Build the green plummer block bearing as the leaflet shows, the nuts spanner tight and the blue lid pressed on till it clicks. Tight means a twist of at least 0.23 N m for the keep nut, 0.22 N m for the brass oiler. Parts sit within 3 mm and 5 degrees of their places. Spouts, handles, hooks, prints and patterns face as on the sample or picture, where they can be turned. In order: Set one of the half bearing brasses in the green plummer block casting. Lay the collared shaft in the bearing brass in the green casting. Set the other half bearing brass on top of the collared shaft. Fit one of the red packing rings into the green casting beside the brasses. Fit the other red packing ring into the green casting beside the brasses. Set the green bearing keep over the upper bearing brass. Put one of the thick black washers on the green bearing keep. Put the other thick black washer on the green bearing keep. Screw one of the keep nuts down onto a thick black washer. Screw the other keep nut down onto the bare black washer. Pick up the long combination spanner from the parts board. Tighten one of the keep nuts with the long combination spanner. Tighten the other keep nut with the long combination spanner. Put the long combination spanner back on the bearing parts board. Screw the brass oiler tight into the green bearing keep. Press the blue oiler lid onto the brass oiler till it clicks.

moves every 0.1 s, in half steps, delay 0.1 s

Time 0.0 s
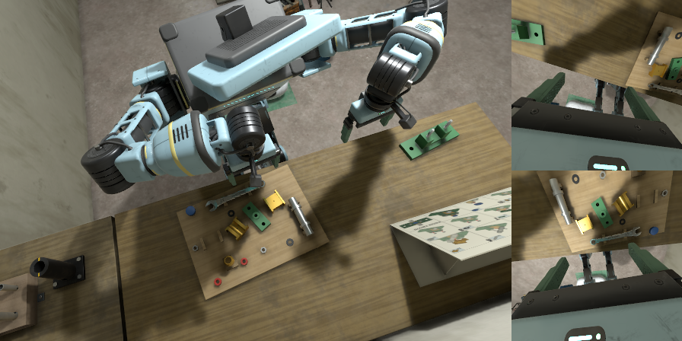C565 R486683332499600501408500461110e411642321 L560679358500600500408500461110e602646420

hold
R500494500e506514492 L500494500e505514489
R499478502e515528481 L500478500498500499500e509530472
R500462500e522528479 L502462501e508530464
R500456500e523516484 L502454501e503514468
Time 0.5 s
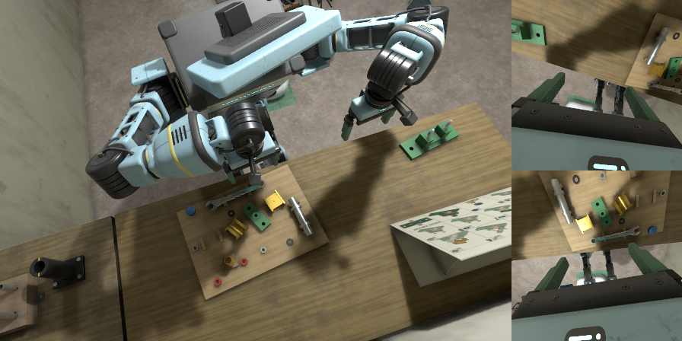C565 R486679333499600500408500460110e413645319 L560676358500600500408500461110e602649418

R500458500e521508490 L502458501e497488483
R500470500e520512492 L501470498e496476495
Re520526492
R501502498 L501500498502500501500
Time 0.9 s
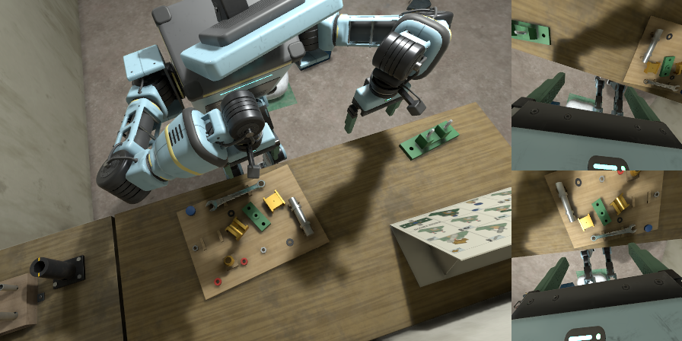C565 R486671332500600500408500461110e418648317 L560667358500600500408500461110e602648414

hold
L500498500
hold
hold
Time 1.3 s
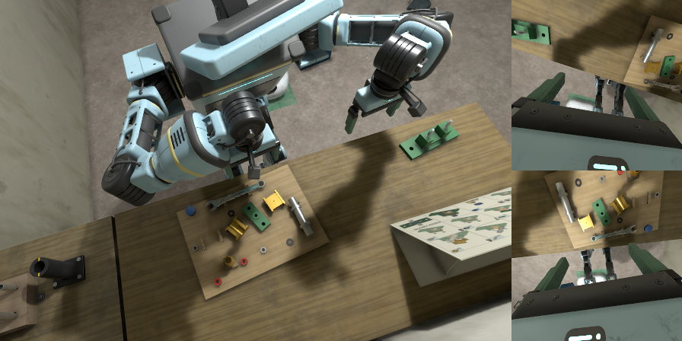C565 R486672332499600500408500461110e419651316 L560668358500600500408500461110e602648414

B500498495
B499495483
B498491469
B497488456
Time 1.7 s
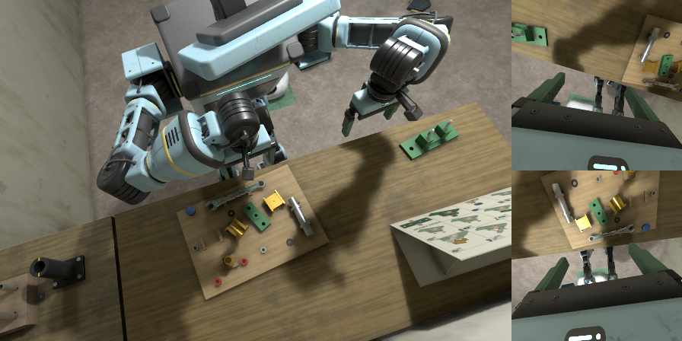C565 R481672331499600500407499464110e416650317 L557668354499600500407500464110e601648410

B497485445
B497482436
B496480430
B495480427
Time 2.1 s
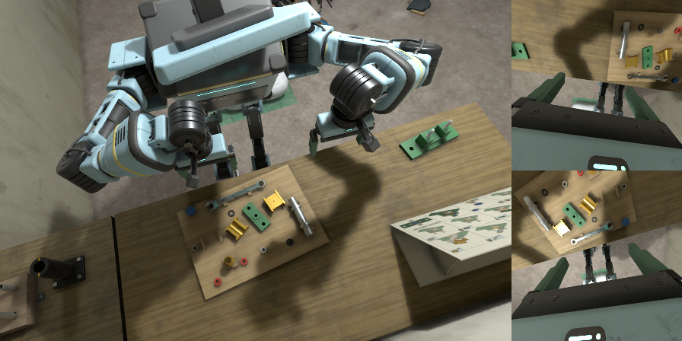C565 R455672329499600500402499480110e390650325 L534668338500600500402500481110e588648388

B495480427
B495480430
B496482435
B497484444
